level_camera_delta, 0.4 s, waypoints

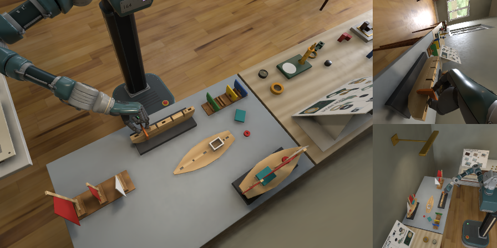R -120 725 341, 42 75 -51, 85 -13 51, 9, tips 14 29 124, 15 63 125, 7 44 71, -10 41 63, -22 40 56. Base. Camera 825, 5 89 45, 100 -6 0

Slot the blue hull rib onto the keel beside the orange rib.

R508475505500500500503t501499500i499503500m500500502r500500503l501500503 B500500500
